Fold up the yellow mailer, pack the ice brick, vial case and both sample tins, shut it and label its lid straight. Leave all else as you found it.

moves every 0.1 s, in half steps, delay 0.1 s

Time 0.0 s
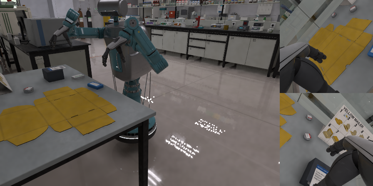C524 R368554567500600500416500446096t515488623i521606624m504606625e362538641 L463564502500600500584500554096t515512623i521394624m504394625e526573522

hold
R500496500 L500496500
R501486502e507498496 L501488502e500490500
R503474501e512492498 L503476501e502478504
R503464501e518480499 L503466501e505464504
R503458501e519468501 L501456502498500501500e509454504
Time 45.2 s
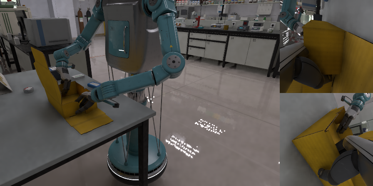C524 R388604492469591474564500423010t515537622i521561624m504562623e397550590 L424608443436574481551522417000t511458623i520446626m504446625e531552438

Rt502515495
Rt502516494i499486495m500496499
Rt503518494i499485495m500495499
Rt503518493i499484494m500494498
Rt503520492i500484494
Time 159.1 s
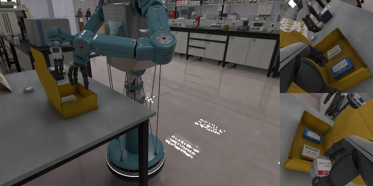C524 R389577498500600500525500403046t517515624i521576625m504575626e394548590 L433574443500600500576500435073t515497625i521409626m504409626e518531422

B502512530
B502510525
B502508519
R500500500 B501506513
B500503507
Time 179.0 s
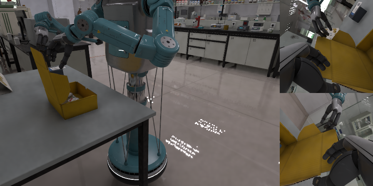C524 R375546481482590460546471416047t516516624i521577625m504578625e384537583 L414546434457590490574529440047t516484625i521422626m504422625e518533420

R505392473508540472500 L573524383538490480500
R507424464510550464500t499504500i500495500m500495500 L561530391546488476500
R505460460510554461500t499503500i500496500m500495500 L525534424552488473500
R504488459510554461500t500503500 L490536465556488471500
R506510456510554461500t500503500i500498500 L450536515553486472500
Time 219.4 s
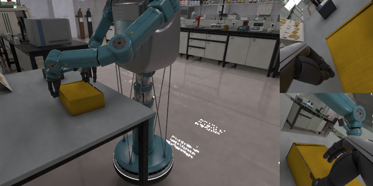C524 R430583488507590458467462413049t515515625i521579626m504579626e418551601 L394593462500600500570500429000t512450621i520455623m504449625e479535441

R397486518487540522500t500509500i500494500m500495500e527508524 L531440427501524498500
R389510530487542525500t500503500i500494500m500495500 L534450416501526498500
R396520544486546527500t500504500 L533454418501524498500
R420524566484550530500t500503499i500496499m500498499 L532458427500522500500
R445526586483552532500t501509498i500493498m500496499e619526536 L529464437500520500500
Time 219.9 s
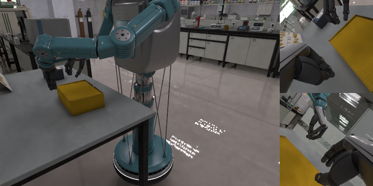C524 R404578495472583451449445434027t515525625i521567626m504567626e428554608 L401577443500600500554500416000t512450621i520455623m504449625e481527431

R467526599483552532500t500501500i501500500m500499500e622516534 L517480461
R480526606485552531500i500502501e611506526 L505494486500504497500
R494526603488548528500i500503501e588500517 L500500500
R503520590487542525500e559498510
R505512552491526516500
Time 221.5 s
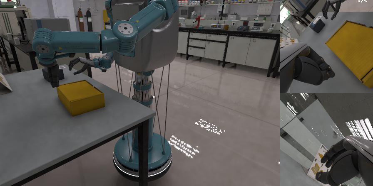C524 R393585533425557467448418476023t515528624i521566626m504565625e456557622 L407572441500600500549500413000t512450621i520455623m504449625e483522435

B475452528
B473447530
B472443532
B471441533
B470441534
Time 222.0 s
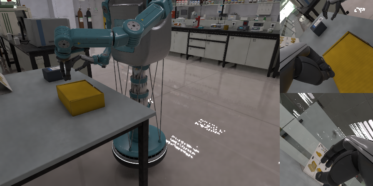C524 R388585552429557458451418471023t515528624i521566626m504565625e442557647 L413572462500600500559500419000t512450621i520455623m504449625e489522463

B471442533
B473445531
B475450528
B477456525
B481463522
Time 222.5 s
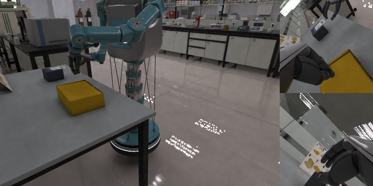C524 R381585572435557450454418465023t515528624i521566626m504565625e423557673 L416572486500600500568500427000t512450621i520455623m504449625e491522496

B485470517
B489479512
B494489506
hold
hold
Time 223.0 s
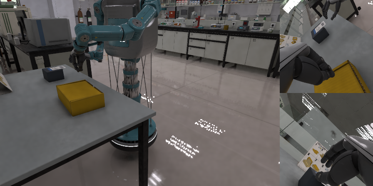C524 R378585580438557447456418463023t515528624i521566626m504565625e413557684 L417571495500600500571500430000t512450621i520455623m504449625e491522512

hold
hold
hold
hold
R500500500
hold
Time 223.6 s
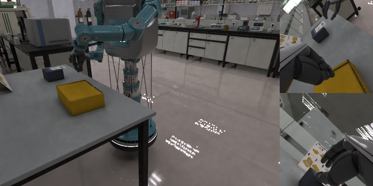C524 R378585579437557447456418463023t515528624i521566626m504565625e413557684 L417572494500600500571500430000t512450621i520455623m504449625e491522512

hold
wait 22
R469516529
R438530557500502500500
R433534564
R445526550
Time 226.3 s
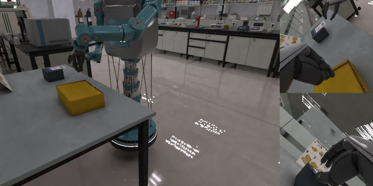C524 R372588585437557447456418463023t515528624i521566626m504565625e409554688 L417572494500600500571500430000t512450621i520455623m504449625e491522512

R469514529
hold
hold
R500500500
hold
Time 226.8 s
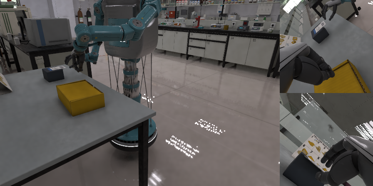C524 R364591592437557448456418463023t515528624i521566626m504565625e404550691 L417572495500600500571500430000t512450621i520455623m504449625e491522512

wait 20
R482502486
R467504473500498500500
R461502469
R468500474
R482500486
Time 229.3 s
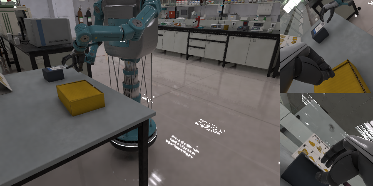C524 R359592588437557447456418463023t515528624i521566626m504565625e402552687 L417572495500600500571500430000t512450621i520455623m504449625e491522512

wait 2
R500500500
hold
Rt500505500i500495500m500496500
Rt500506500i500494500m500495500
Ri500494500m500495500
Rt500505500i500494500m500495500
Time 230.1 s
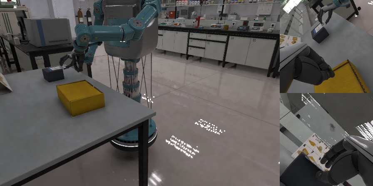C524 R356592586437557447456418463016t515531625i521562626m504562625e401553686 L417572495500600500571500430000t512450621i520455623m504449625e491522512

Rt500505500i500494500m500495500
Rt500505500i500494500m500495500
Rt500505500i500494500m500495500
Rt500505500m500495500
R501496502t500504498i500495498m500499499
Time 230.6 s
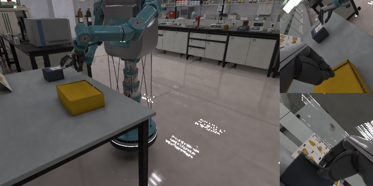C524 R356592586437557447456418463002t515538625i521554626m504555626e401553686 L417572495500600500571500430000t512450621i520455623m504449625e491522512

R505488504t501510496i499492496m500498498
R509480508t502516494i499489495m500496497
R513476510
R518470514i499489495m500496498
R519456515t501512495
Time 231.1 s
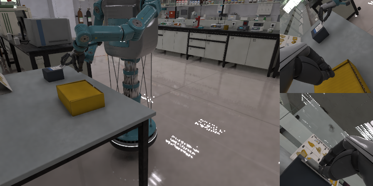C524 R358588587438557447456418463000t516542624i522552625m504553625e401551688 L417572494500600500571500430000t512450621i520455623m504449625e491522512

R519446515i498490496
R519442515
R518442517
R518440517
R514450512e490476520
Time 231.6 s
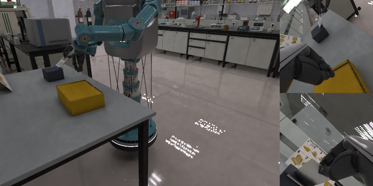C524 R363574591438558447456418463000t515541624i520551625m504553624e401545696 L417572495500600500571500430000t512450621i520455623m504449625e491522512

R508472507
hold
hold
hold
hold
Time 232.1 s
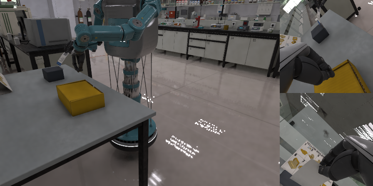C524 R365568593437557447456418463000t515541624i520551625m504553624e400542699 L417572495500600500571500430000t512450621i520455623m504449625e491522512

hold
hold
hold
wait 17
R500474500
R500446500
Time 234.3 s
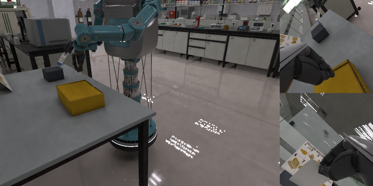C524 R365568593437557447456418463000t515541624i520551625m504553624e400542699 L417572495500600500571500430000t512450621i520455623m504449625e491522512

R500440500
R502450499
R500468500
R500488500
hold
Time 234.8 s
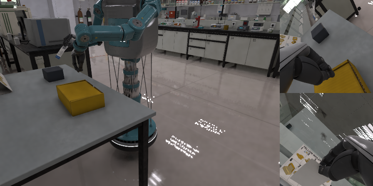C524 R365555593438558447456418463000t515541624i520551625m504553624e398539700 L417572495500600500571500430000t512450621i520455623m504449625e491522512

Rt500513495
hold
B502506496
B507517489
B513529482
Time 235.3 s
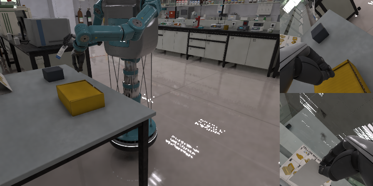C524 R365555593437557447456418463000t514541624i520551625m504553624e399539700 L417572494500600500571500430000t512450621i520455623m504449625e491522511

B518540475
B521549470
B524554467
B525555466
B524553466
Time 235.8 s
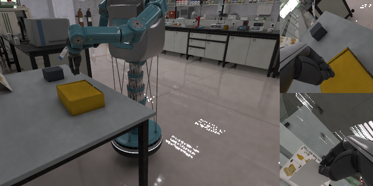C524 R375555582432557454453418468000t514541624i520551625m504553624e418539686 L416572479500600500564500423000t512450621i520455623m504449625e492522489

B522549469
B519542473
B514532479
B508520487
hold
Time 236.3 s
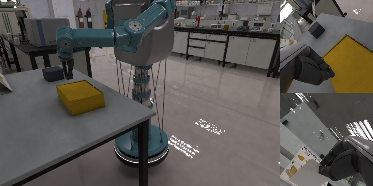C524 R384555569428557462449418473000t514541624i520551625m504553624e438539667 L414572462500600500555500416000t512450621i520455623m504449625e490522463

hold
hold
hold
hold
hold
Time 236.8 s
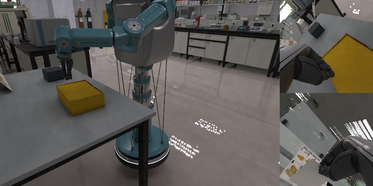C524 R384555569427557462449418474000t514541624i520551625m504553624e439539666 L413572462500600500554500416000t512450621i520455623m504449625e489522462

hold
hold
hold
hold
hold
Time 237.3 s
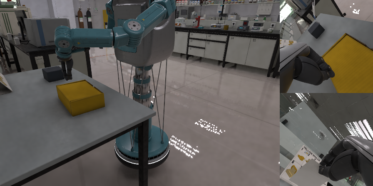C524 R384555569427557462449418473000t514541624i520551625m504553624e439539666 L413572461500600500554500416000t512450621i520455623m504449625e490522462

hold
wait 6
R510514448498498499500 L522514487496486505500
R520524396498494499500 L543528474495472509500
R531524370498494499500 L554534467495468512500
R539522370497492497500e520580383 L544526472495474512500
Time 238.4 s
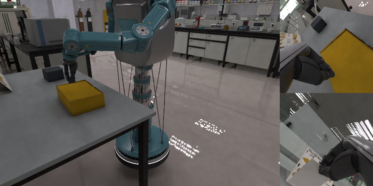C524 R387558555428557460449418473000t514541624i520551625m504553624e442549657 L419575458496600497565500424000t512450621i520455623m504449625e498527459

R545520373e520564383 L524514487498484506500
R548520375498494499500 L508504496499494502500
R552518376498494499500 L500502500
R556518377497494497500e510526388
R558516379497494497500e498514388
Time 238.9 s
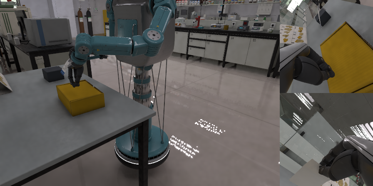C524 R399564521431557456450418473000t514541623i520551625m504553624e449565625 L423578455493600494572501431000t512450621i520455623m504449625e510531456

R556516380498494499500e508506389
R560514383e521498392
R560512388500496497500e502488392
R551510402500496497500e478480403
R540508421498496499500e467476418
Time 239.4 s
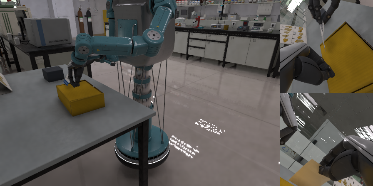C524 R415567490433557453450418472000t514541623i520551625m504553624e450566595 L423578455493600494572501430000t512450621i520455623m504449625e510531456

R525506455e477484452 L500500500
hold
hold
hold
hold
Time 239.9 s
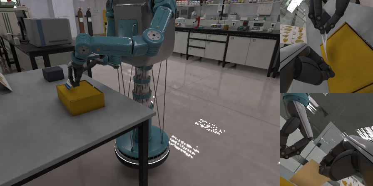C524 R419568482434557452450418472000t514541623i520551625m504553624e446563584 L423578455493600494572501430000t512450621i520455623m504449625e510531456

hold
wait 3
Rt502512496i500490496m500497499
hold
hold
hold
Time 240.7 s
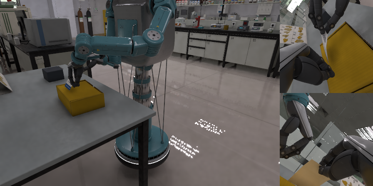C524 R419568482434557452450418472000t515541624i521551625m504553625e446563584 L423578455493600495572501430000t512450621i520455623m504449625e510531456

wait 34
Rt502513495m501495498
hold
hold
hold
hold
hold
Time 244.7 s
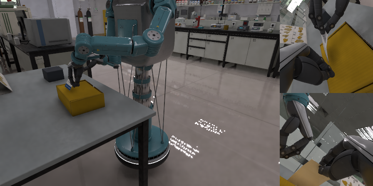C524 R419568482434557452450418472000t515541624i522551625m505553625e446563584 L423578455493600495572501430000t512450621i520455623m504449625e510531456

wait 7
Re475494492
Re452486486
R498500499e443480481
Re443476478
R500502500e450476476
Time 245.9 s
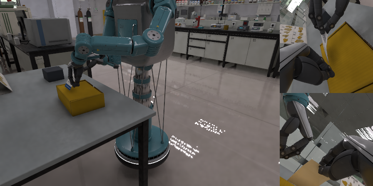C524 R419568482434557451450418472000t515541624i522551625m505553625e438560582 L423578455493600494572501430000t512450621i520455623m504449625e510531456

R498516499500506497500e475480471
R498530496498512496500e500484469 L497500503
R509534502497510497500e507490477 L482504519
R517534511e505496488 L463506534
R518536515e508502499 L455508544
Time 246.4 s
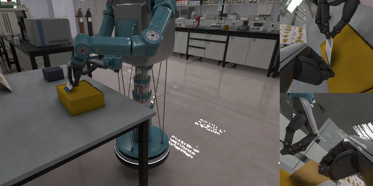C524 R420574482432557454447418477000t515541624i522551625m505553625e432555575 L421579457493600495572501430000t512450621i520455623m504449625e509531457

R517538514e516506503 L455508544
R517540511e519508503 L455512544
R512542507t503513495 L457516542
R506538505 L464524540500502500500
R506534502 L472532534
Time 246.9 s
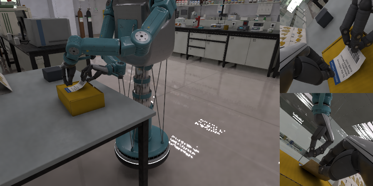C524 R424584485432557454447418477000t515541624i522551625m505553625e436557575 L409582469493600495572501430000t512450621i520455623m504449625e498532463

R504520501 L481538523
L491536514
L498522506
L500508500
hold
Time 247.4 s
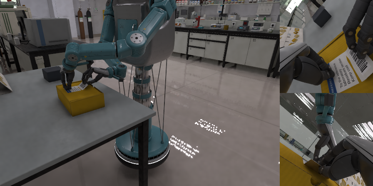C524 R424588486432557454447418476000t515541624i522551625m505553625e438557575 L406589473493600495571501430000t512450621i520455623m504449625e493535468

Lt506480489
L500502500
L509504505
L520504514
L529506519
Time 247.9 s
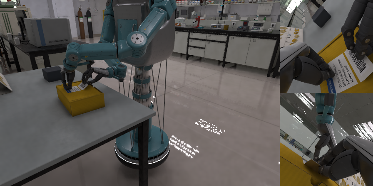C524 R424588486432557454447418476000t515541624i522551625m505553625e438557575 L407590474493600494571501430000t512450621i520455623m504449625e494535468

L530506520
L530508520
L529508519
L522508514
hold
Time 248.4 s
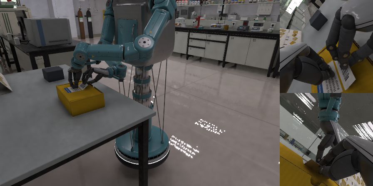C524 R424588486432557454447418476000t515541624i522551625m505553625e438557575 L413590479492600494571502430000t512450621i520455623m504449625e502539466

hold
hold
Lt506479489
hold
Lt506480489
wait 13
Ri499491496m500495497
hold
hold
hold
hold
L503510500
hold
L503512500t506479489
L503514500
hold
hold
Rt502510496i498493497m500496498
R498500499t501503499i499498499m500499499 L503514500
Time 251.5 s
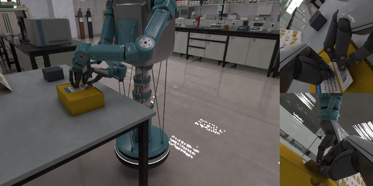C524 R424588486432557454447418476000t516541624i522551625m505553625e438557575 L414590479492600495571502430000t512450621i520455623m504449625e503539466

R498498499t500499500i500501500m500501500
R496494499t500499500i501501500m500501500
R494494498t500498500i501502500m500502500
R495496496t500498500i501503500m500503500
R497498497t500494500i500508500m500506500
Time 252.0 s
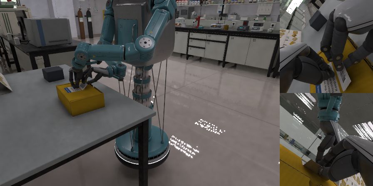C524 R424587485432557454447418476000t516539624i522553625m505555625e438557575 L414590479492600495571502430000t512450621i520455623m504450625e503539466

Rt500491500i500509500m500507500
Rt500490500i499507500
Rt500492500
Rt500495500
hold
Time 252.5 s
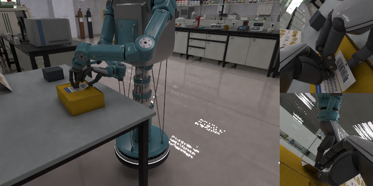C524 R423587485432557454447418476020t515528624i522562625m505562625e437557575 L414590479492600495571502430000t512450621i520455623m504450625e503539466

Rm499500501
R503498503t501501501
R507498504
R509498505t500503501
R510498506t500503500
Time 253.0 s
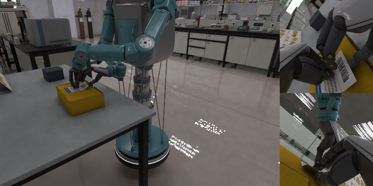C524 R424586486432557455447418477021t515527625i522562625m504563626e437557575 L414590479492600495571502430000t512450621i520455623m504450624e503539466

R512498507t500503499
R515498507t500503499
R498500499t499503499
hold
R495500496
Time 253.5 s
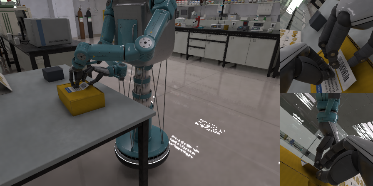C524 R425586486432557454447418477017t515530625i522562625m504562626e438557576 L414590480492600495571502430000t512450621i520455623m504449625e503539466

hold
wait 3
R502500501 L504512498
R507500504
R509500505 L501514498t506480489
R509498505
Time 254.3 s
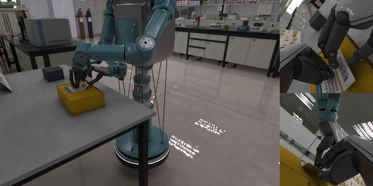C524 R425586486432557454447418476016t515531624i522562625m504562626e438557576 L414590480492600495571502430000t512450621i520455623m504449625e503539466

R506498505
R506500505 Lt506479488
R507500504
R507500504
hold
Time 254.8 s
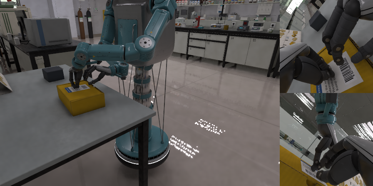C524 R428586488432557454447418476016t515531624i522562625m504562626e438558577 L414590480492600495571502430000t512450621i520455623m504450624e503539466

Lt506479489
hold
hold
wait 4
R488486529504500495500
R475470560508500491500
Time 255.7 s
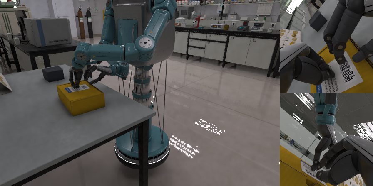C524 R428585489432558455447419476016t515531624i522562625m504562626e439558577 L414590480492600495571502430000t512450621i520455623m504450624e503539466

R464466574509500489500e436506569
R458468572509502486500e437498565
R455470569510502485500
R450470568512502486500
R449472567513500485500
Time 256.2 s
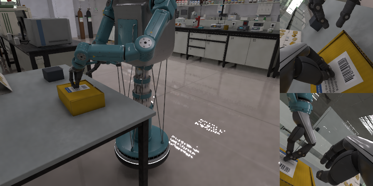C524 R418577508440569460437428470016t515531624i522562625m504562626e424559594 L414590480492600495571502430000t512450621i520455623m504450624e503539466

R453476562511500483500e451480561
R469486540
hold
R498500499
hold
